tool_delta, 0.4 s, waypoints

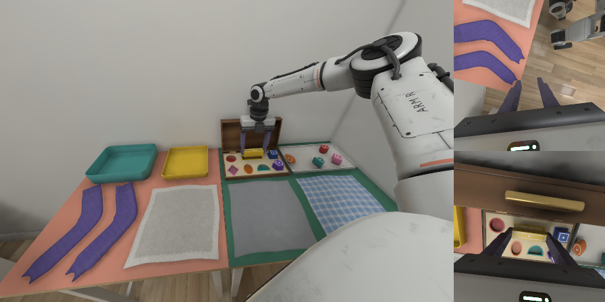R 120 434 530, 0 100 0, 100 0 10, 89. L -427 339 44, 0 100 0, 52 0 -86, 44. Base. Head -31 39. Camera 1274, 0 64 77, 100 0 0

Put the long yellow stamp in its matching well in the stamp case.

R501499516500500500490 L500500500 B500500500
